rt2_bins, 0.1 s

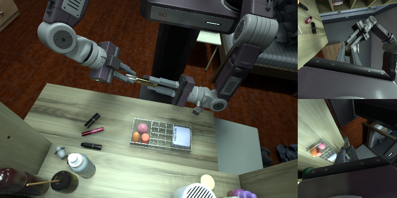R 433 -191 204, -32 57 -75, -90 6 43, 19. L 429 -114 184, 0 -99 14, -38 13 92, 19. Camera 808 -117 652, -55 1 -83, -14 99 10

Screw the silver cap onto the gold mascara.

0 128 128 128 128 128 128 253 128 128 128 127 118 130 216
